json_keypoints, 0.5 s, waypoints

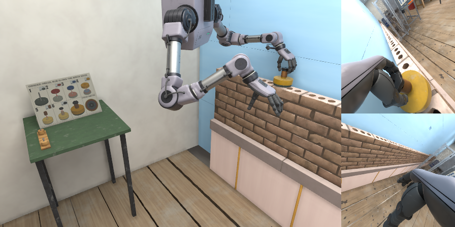R 446 -250 1159, 4 -1 -100, 100 -2 4, 96, tips 15 -12 123, 26 105 124, 5 106 125, -16 106 122, -40 102 103. L 472 457 1137, 3 6 -100, -87 50 0, 51, tips 15 -13 124, 23 -79 125, 5 -79 126, -14 -79 122, -35 -79 109. Base. Camera 539 -1246 1607, -43 79 -44, 89 46 -4
{"right": {"points": [441.3, -248.3, 1279.2, 388.2, -248.8, 1157.0, 504.0, -250.9, 1161.7], "thumb": [15.0, -12.1, 123.1], "index": [25.9, 105.4, 124.4], "middle": [5.0, 106.3, 125.3], "ring": [-16.1, 106.2, 121.7], "little": [-39.7, 102.0, 103.2]}, "left": {"points": [467.9, 449.8, 1257.0, 440.8, 475.1, 1137.4, 502.6, 439.6, 1137.1], "thumb": [15.1, -12.9, 124.3], "index": [23.4, -78.9, 125.3], "middle": [5.0, -79.4, 125.5], "ring": [-13.7, -79.2, 121.6], "little": [-34.8, -79.0, 109.4]}, "base": [0.0, 0.0, 0.000]}

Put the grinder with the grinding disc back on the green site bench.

{"right": {"points": [441.3, -248.4, 1279.2, 388.1, -248.9, 1157.0, 504.0, -251.0, 1161.6]}, "left": {"points": [472.5, 456.8, 1258.4, 446.5, 471.6, 1138.4, 498.7, 441.6, 1138.5], "thumb": [15.6, -24.4, 123.0], "index": [22.7, -71.8, 124.9], "middle": [5.0, -74.0, 124.7], "ring": [-13.7, -75.2, 121.4], "little": [-34.0, -75.3, 109.4]}}
